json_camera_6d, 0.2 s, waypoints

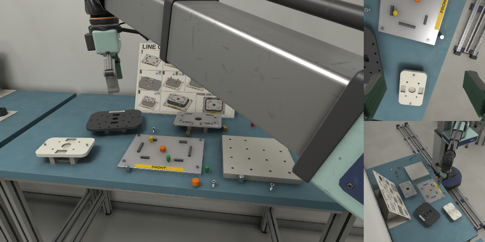R -167 -91 591, 4 89 46, 16 45 -88, 96. Base. Camera 1279, 0 -89 -46
{"arm": {"position": [-0.167, -0.091, 0.591], "rotation": [0.986, -0.111, 0.122, 0.159, 0.449, -0.879], "gripper": 0.096}, "base": [0.000, 0.000, 0.000]}

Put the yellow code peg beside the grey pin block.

{"arm": {"position": [-0.161, -0.096, 0.604], "rotation": [0.997, -0.066, 0.026, 0.054, 0.464, -0.884], "gripper": 0.096}, "base": [0.000, 0.000, 0.000]}
